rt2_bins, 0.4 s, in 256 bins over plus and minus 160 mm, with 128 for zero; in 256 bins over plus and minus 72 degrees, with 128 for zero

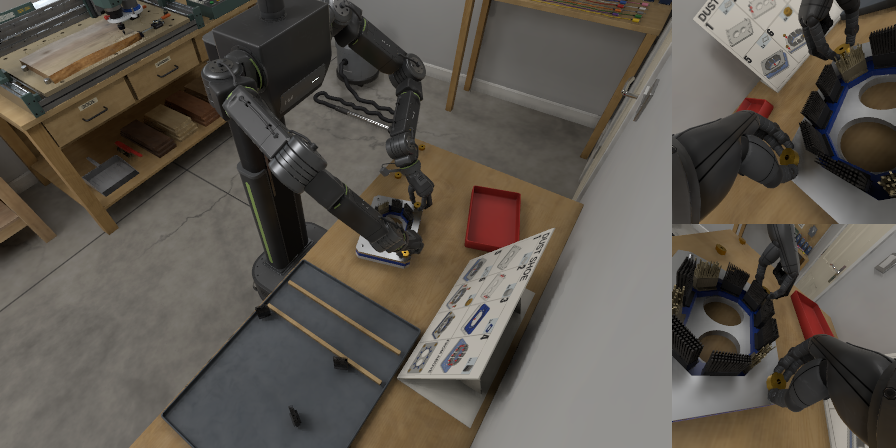R 546 -103 904, 1 2 -100, 31 95 2, 17, tips 13 22 105, 20 52 105, 6 51 105, -8 34 49, -18 33 44. L 483 77 903, 0 1 -100, -98 18 0, 17, tips 11 -24 104, 20 -53 105, 4 -53 105, -8 -34 48, -18 -34 44. Base. Camera 823 -736 1873, -41 48 -78, 80 59 -5

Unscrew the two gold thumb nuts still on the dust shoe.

0 128 127 128 127 128 143 250 128 128 128 128 128 128 128 128 128 128 128 128 128 129 128 129 128 128 128 128 143 248 129 128 127 128 128 128 128 128 128 128 128 128 128 127 127 128 128 128
